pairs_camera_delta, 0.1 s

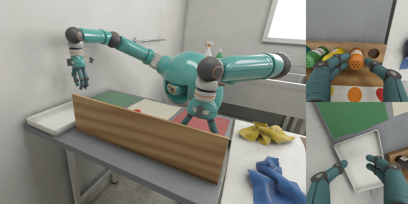R -368 -87 896, -5 92 40, 73 30 -61, 44, tips 0 -31 146, 12 29 147, -12 30 147. L 142 126 585, -8 92 38, 88 24 -41, 37, tips 0 27 145, 12 -26 146, -12 -27 146. Base. Camera 425, 5 -92 -38

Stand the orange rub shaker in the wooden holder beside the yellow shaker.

R: position x=+0 y=+0 z=+0 grip=+1 thumb thumb_x=+0 thumb_y=+0 thumb_z=+0 index index_x=+0 index_y=+0 index_z=+0 middle middle_x=+0 middle_y=-1 middle_z=+0 | L: position x=+0 y=-11 z=-4 rotation rx=+0.0 ry=+0.1 rz=-0.1 grip=+4 thumb thumb_x=+0 thumb_y=+2 thumb_z=+0 index index_x=+0 index_y=+0 index_z=+0 middle middle_x=+0 middle_y=-4 middle_z=+0 | base forward=+0 left=+0 turn_left=+0.0
